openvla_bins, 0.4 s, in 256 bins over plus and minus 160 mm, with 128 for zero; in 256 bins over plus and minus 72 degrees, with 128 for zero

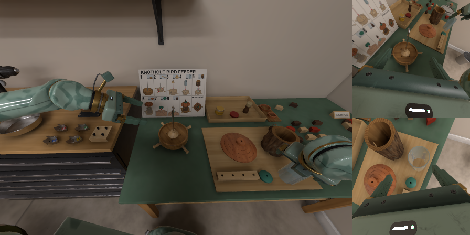R 425 162 413, 45 38 81, 56 58 -59, 105. L -132 -20 443, 77 20 60, 34 67 -66, 100. Base. Camera 554, 0 -72 -70

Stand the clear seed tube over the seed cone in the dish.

139 142 127 128 128 128 244 128 128 128 128 128 128 231 128 128 128
